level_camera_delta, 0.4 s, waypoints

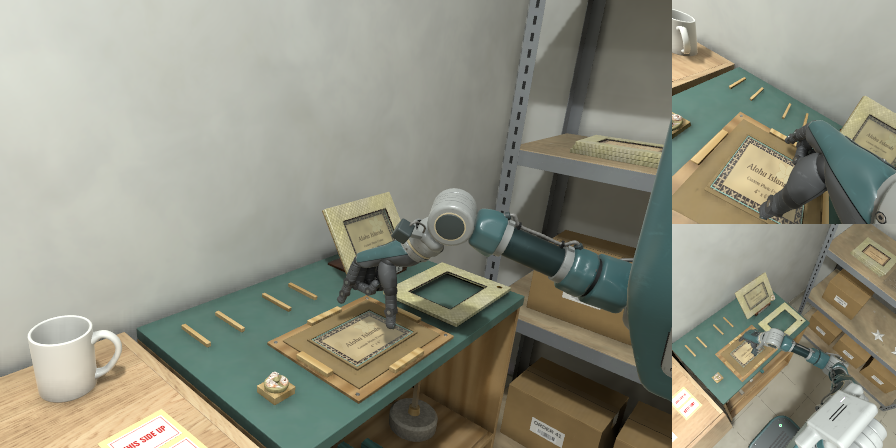R 72 429 782, -17 98 -13, -74 -4 67, 65, tips 15 -9 124, 15 99 126, 6 44 75, -10 40 67, -21 39 61. Base. Camera 1273, 2 34 94, 100 -5 0

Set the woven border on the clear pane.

R533494532499526507476t500519500i500487499m500500500r500500500l500500499
